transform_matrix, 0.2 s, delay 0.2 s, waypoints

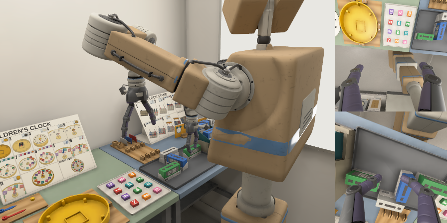R 396 -208 98, -1 -2 -100, -14 99 -1, 43, tips 0 -30 146, 0 30 146. L 368 181 338, 0 0 -100, 0 -100 0, 126, tips 0 75 146, 0 -74 147. Base. Camera -223 757 636, 60 -75 -29, -79 -62 -3
right matrix: -0.990 -0.144 -0.006 0.396 -0.144 0.989 -0.015 -0.208 0.008 -0.014 -1.000 0.098; gripper: 0.043; thumb: 0.000 -0.030 0.146; index: 0.000 0.030 0.146
left matrix: 1.000 0.000 -0.002 0.368 0.000 -1.000 0.002 0.181 -0.002 -0.002 -1.000 0.338; gripper: 0.126; thumb: 0.000 0.075 0.146; index: 0.000 -0.074 0.147
base: 0.000 0.000 0.000

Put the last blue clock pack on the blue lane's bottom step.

right matrix: -1.000 0.011 -0.001 0.449 0.011 1.000 0.000 -0.158 0.001 0.000 -1.000 0.093; gripper: 0.042; thumb: 0.000 -0.029 0.146; index: 0.000 0.029 0.146
left matrix: 1.000 0.000 -0.001 0.368 0.000 -1.000 0.000 0.181 -0.001 0.000 -1.000 0.338
base: 0.000 0.000 -0.001
